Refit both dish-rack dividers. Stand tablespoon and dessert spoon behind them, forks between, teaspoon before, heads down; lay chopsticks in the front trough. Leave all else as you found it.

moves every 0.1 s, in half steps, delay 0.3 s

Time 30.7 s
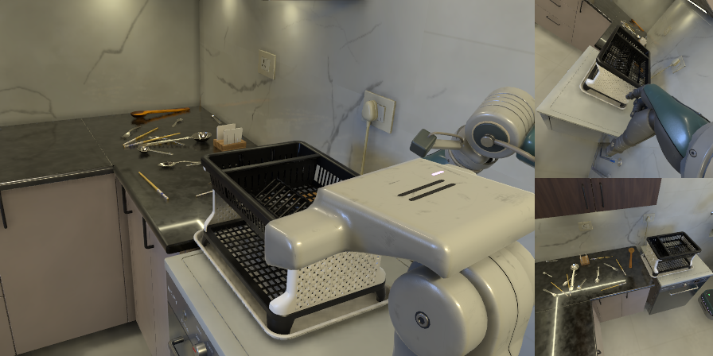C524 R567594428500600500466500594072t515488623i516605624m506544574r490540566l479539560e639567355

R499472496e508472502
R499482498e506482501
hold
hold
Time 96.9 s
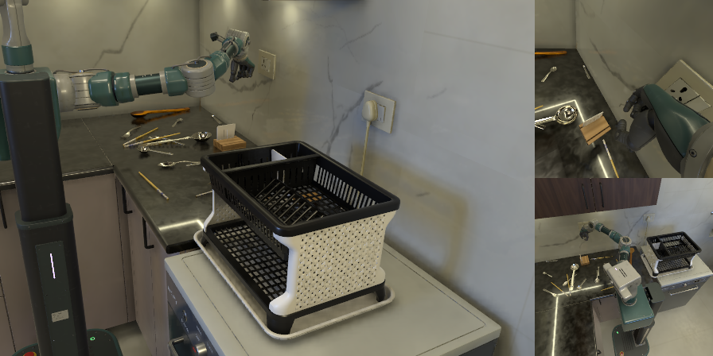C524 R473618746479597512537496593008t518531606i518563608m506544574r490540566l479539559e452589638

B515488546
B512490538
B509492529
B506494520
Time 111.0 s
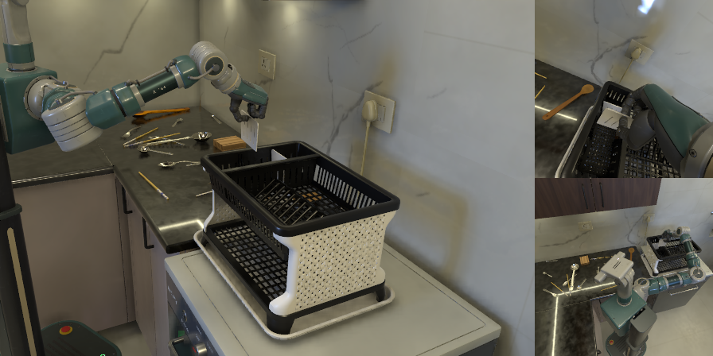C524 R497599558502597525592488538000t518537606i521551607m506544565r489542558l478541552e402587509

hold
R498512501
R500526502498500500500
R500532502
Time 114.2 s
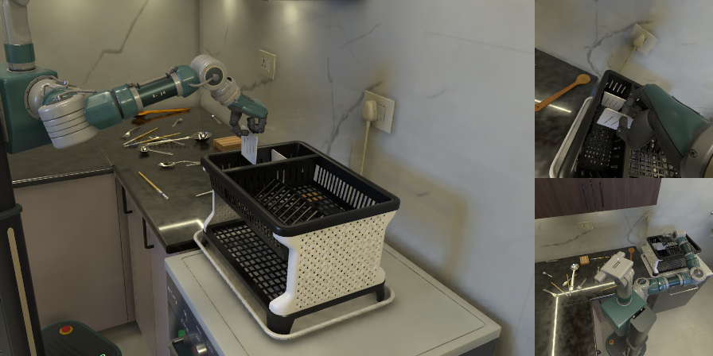C524 R497609558503599516593492535000t518537606i521551607m506544565r489542558l478541552e401585508

hold
R496500501
R498502501
R500506502
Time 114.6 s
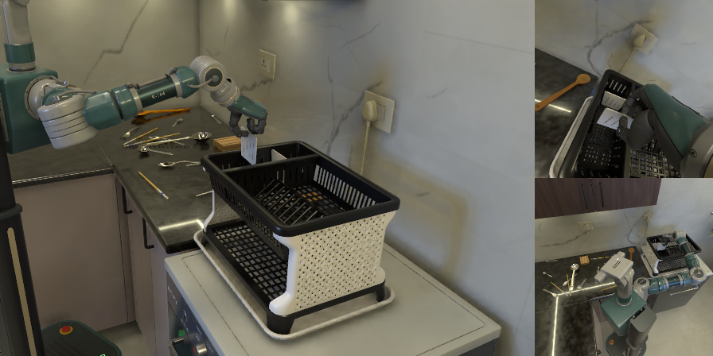C524 R497610558503599516593492535000t518537606i521551607m506544565r489542558l478541552e400586508

R501506504498500500500
R501506504
R499506504
R497508503
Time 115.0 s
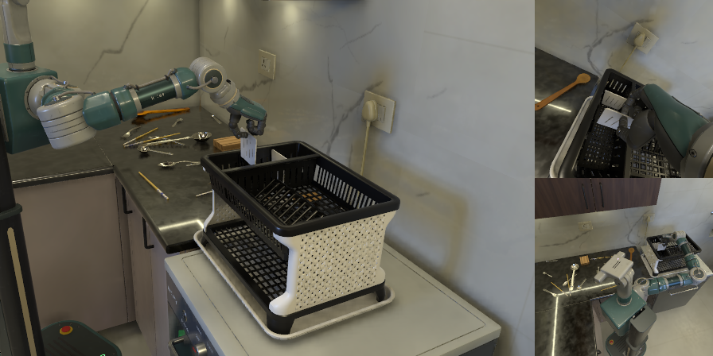C524 R497611558503599515593492535000t518537606i521551607m506544565r489542558l478541552e400586508

R498510501
R498512501500502500500
R500512502
R499510504500502500500
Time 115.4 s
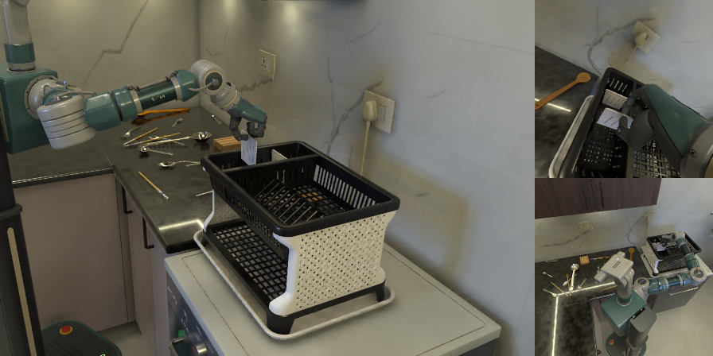C524 R497613558503599515593492535000t518537606i521551607m506544565r489542558l478541552e400586508

R499510504500502500500
R500510502500504500500
R498510501
R497510503
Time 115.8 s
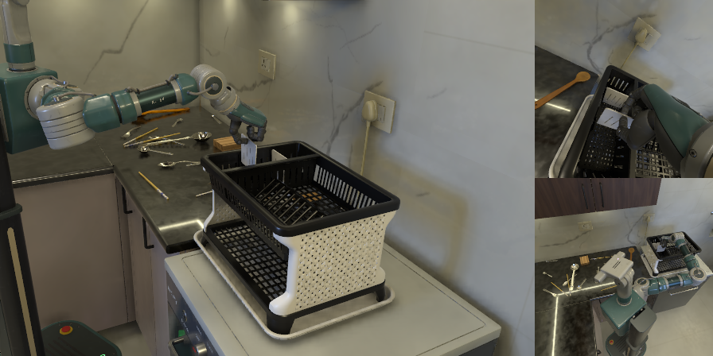C524 R497615558503599515594492534000t518537606i521551607m506544565r489542558l478541552e399586507

R499510504
R499512504
R497512503500498500500
R496510501500496500500
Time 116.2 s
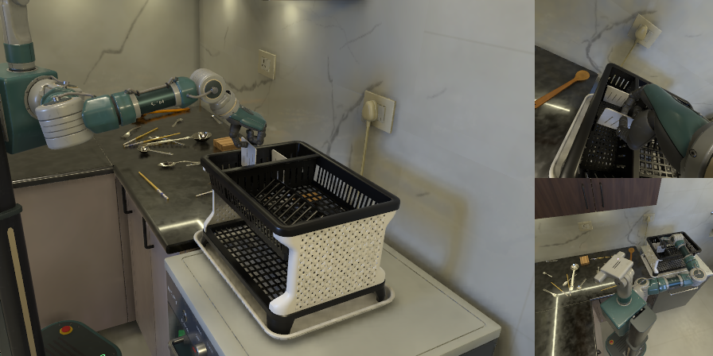C524 R497618558503599515594492532000t518537606i521551607m506544565r489542558l478541552e399586507

R496508501500494500500
R496510501500494500500
R497510503500494500500
R497510503499496498500
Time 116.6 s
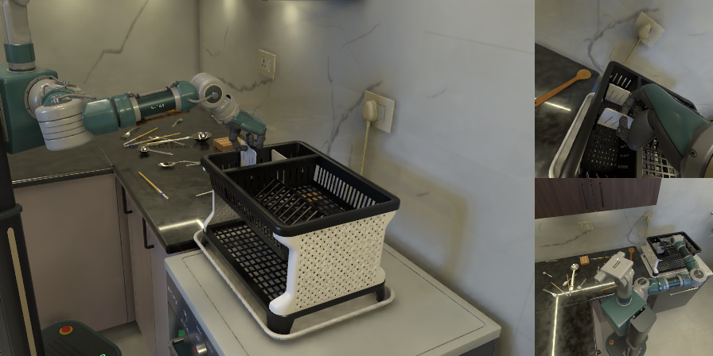C524 R496620558503599515594492534000t518537606i521551607m506544565r489542558l478541552e399587507

R498510501
R496510501496500499500
R497510503
R499512504498502500500
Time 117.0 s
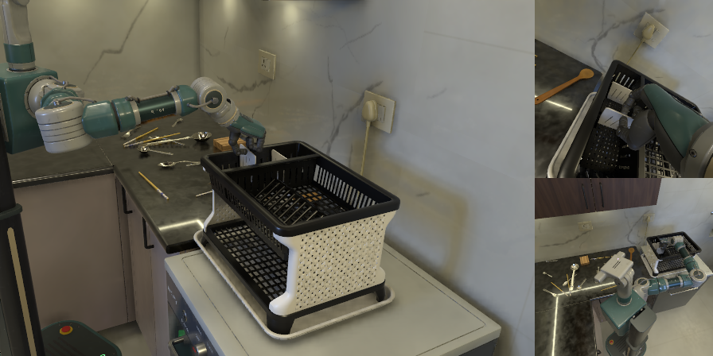C524 R496623558503599515592492538000t518537606i521551607m506544565r489542558l478541552e398588507

R499512504499504498500
R499510504497504497500
R499510504
R499510504498502500500
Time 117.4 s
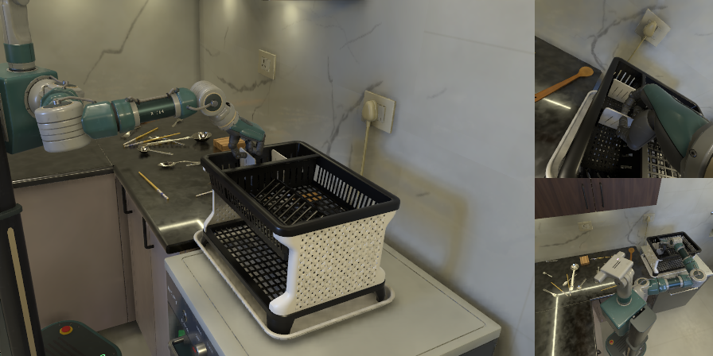C524 R496625558504599513593492537000t518537606i521551607m506544565r489542558l478541552e398588507

R497510503498500500500
R497510503498500500500
R498510501
R500510502
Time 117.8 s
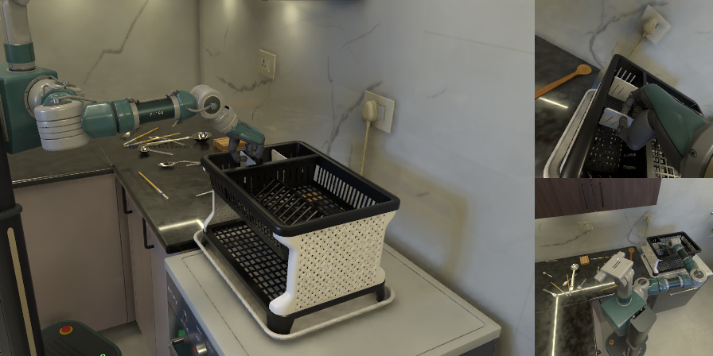C524 R496628559505599511593491535000t518537606i521551607m506544565r489542558l478541552e398587507

R500510502
R500510502
R500498502
hold
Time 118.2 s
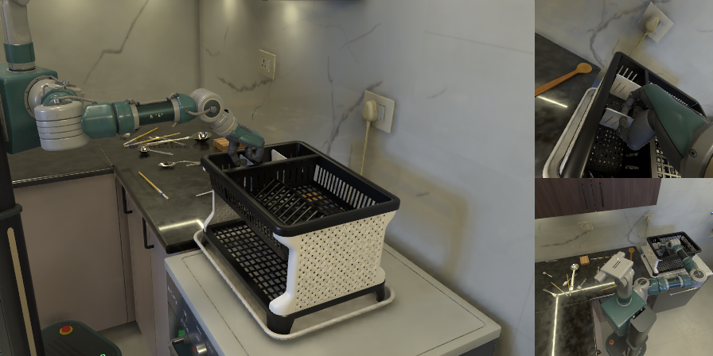C524 R496630559505599511593491536000t518537606i521551607m506544565r489542558l478541552e397587506

hold
R497498503
hold
hold
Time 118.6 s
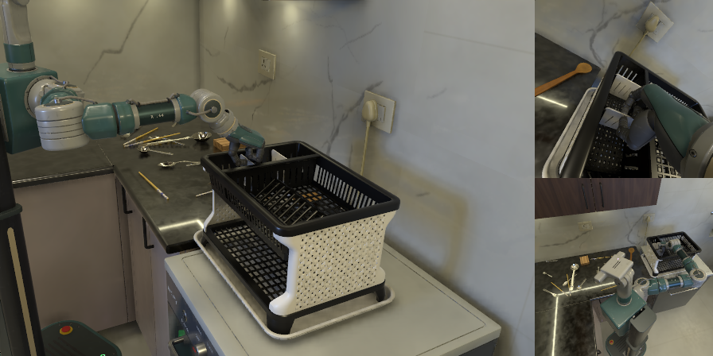C524 R497630559505599511593491536000t518537606i521551607m506544565r489542558l478541552e398587507

R498498501t501502499i500497498
Rt500501500i500499500
R498496501t500499500i500501500
Rt500498500i500502500
Rt500498500i500502500
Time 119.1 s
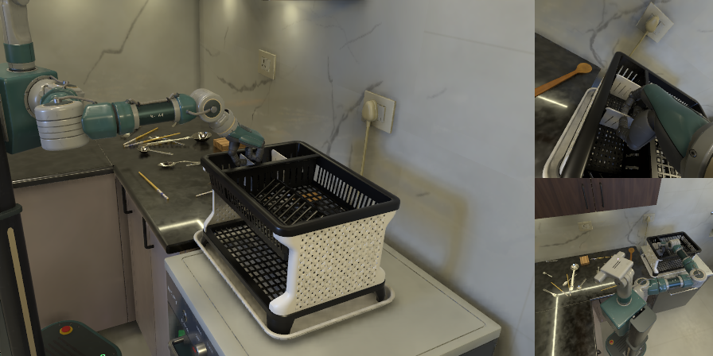C524 R496630559505599511593491536000t518537606i521551607m506544565r489542558l478541552e398587506

Rt500497500i500503500
R499500504t500493501i500509500m500500502r500500502l500500502
Rt500495501i498509500m500499505r500500503l500499504
Rt500499500m500500506r500499504l500499503
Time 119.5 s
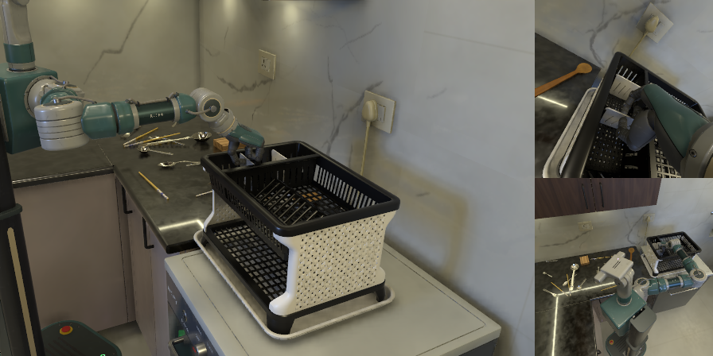C524 R496629559505599511593491536000t518535606i521552607m506544565r489542558l478541552e397587506

Rm500500506r500500504l501498504
R498496501i499501500m500500505r500500502
R498476501r500500502l501499503
R498452501r500500502
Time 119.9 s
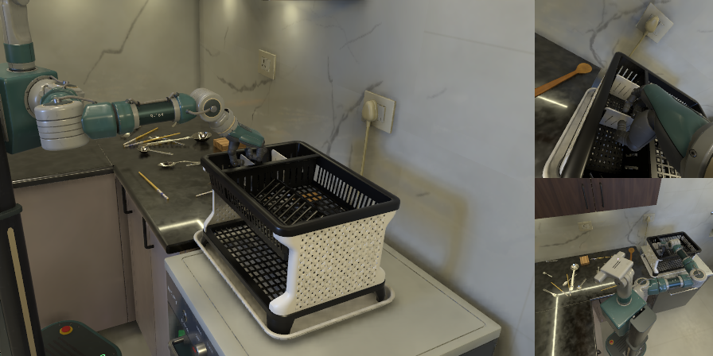C524 R496629559505599511593491536008t518530607i519562607m506544569r490542561l478541555e398587507

R499442504
R499448504r500500501
R499468504r500499501
hold
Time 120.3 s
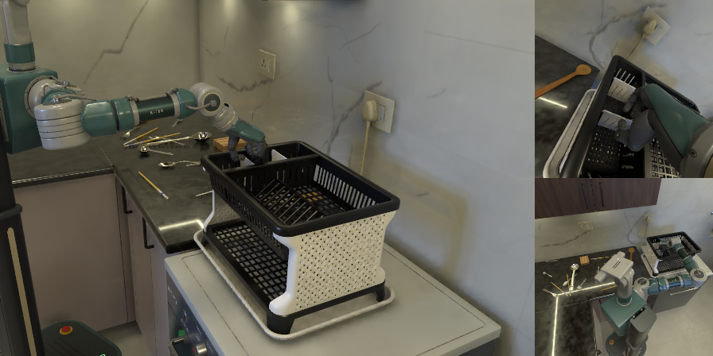C524 R496624559505599511593491535007t518531607i518563607m506543574r490541564l479539559e398586507

R498498501
hold
hold
hold
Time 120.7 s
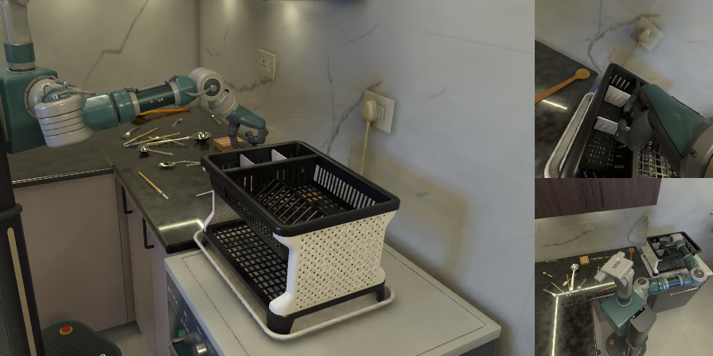C524 R496617559505599511593491536007t518531607i518563607m506543574r490540566l479539559e399585507

B500500504
B500500516
B500500534
B499500550
R500500506 B499501561
B499501566
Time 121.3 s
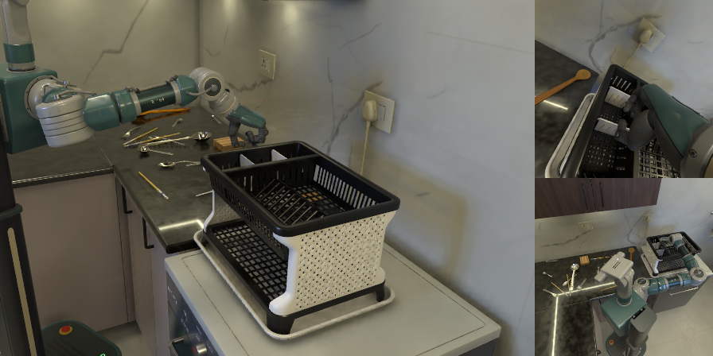C524 R497617561505599511592491537007t518531607i518563607m506543574r490540566l479539559e400585508

B499500566
B499500561
B500500550
B500501536
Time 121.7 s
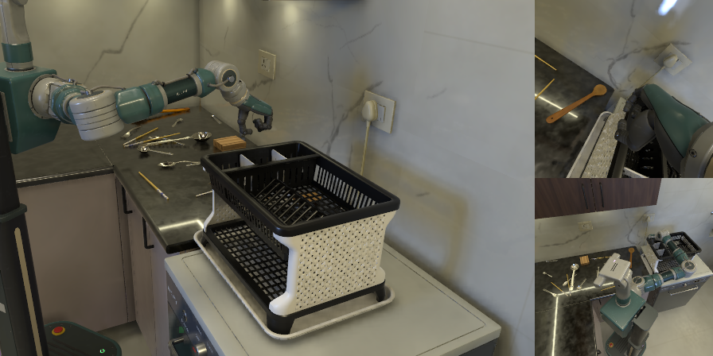C524 R500617591503599512585491552007t518531607i518563607m506543574r490540566l479539559e414585522

B500500518
hold
hold
hold
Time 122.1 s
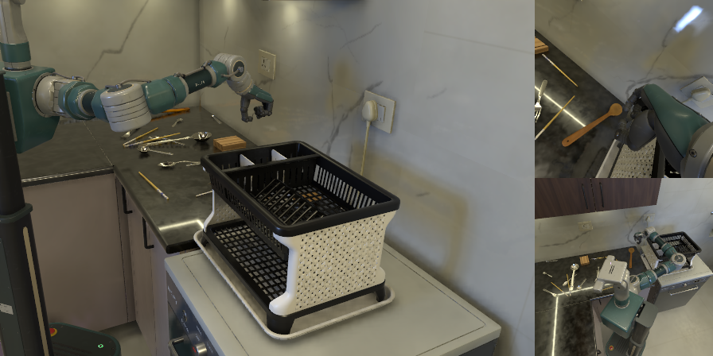C524 R499617618501599512576492565007t518531607i518563607m506543574r490540566l479539559e424585537

hold
hold
R485512519500492500500t500497500i499503501
R470528536500484500500
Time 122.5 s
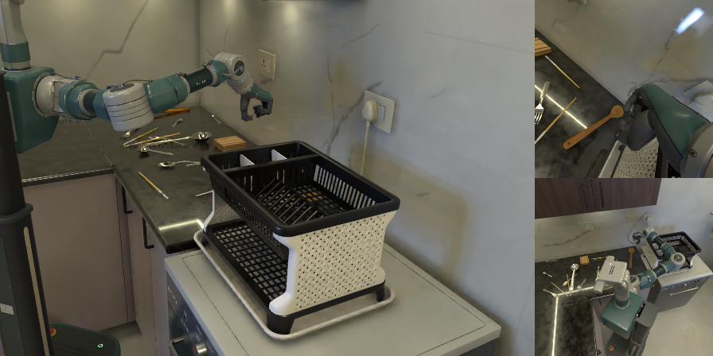C524 R499617619501599512575491565007t518531607i518563607m506543574r490540566l479539559e424585537

R453544554498476501500
R442556568498472501500i500501500
R436562575498468501500
R434564576498466501500
